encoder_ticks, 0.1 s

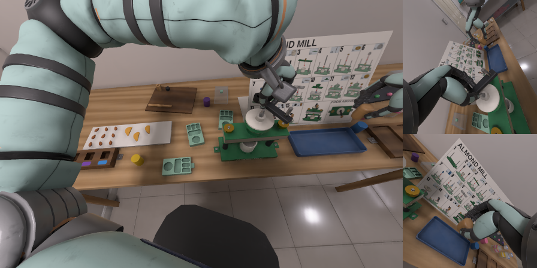R joints 95 98 -67 126 104 -72 63, 487 -267 216, 3 1 -100, 97 25 3, 18, tips 13 25 104, 20 56 106, 5 55 105. L joints 112 47 -66 119 103 -86 86, 429 -43 245, 3 -3 -100, -75 66 -4, 11, tips 13 -28 104, 20 -52 105, 5 -52 105. Torso joints 185. Base. Head 17 46. Camera 172 23 470, 51 21 -84, 29 -96 -6
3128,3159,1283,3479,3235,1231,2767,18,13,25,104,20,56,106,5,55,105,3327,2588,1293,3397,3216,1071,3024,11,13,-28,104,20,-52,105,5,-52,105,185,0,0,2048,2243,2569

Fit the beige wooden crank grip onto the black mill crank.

3129,3158,1283,3479,3235,1230,2768,3,14,32,102,19,51,104,5,52,104,3337,2552,1284,3386,3198,1073,3047,0,15,-45,97,19,-43,102,5,-43,101,185,0,0,2048,2243,2569
